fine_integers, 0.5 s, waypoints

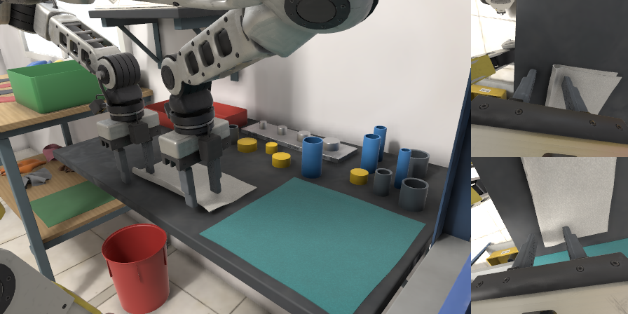R 246 -289 30, 5 -2 -100, 95 -32 5, 45. L 293 -102 14, 1 0 -100, 95 -32 1, 46. Base. Camera -208 -585 335, 81 41 -41, 43 -90 -4
24573,-28928,2965,25164,18102,455,4530,29252,-10235,1414,25461,18247,109,4579,0,0,0

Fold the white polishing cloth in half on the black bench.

24580,-28931,2971,25159,18097,451,4530,28354,-9558,1236,25523,18304,65,4529,11,-2,-1
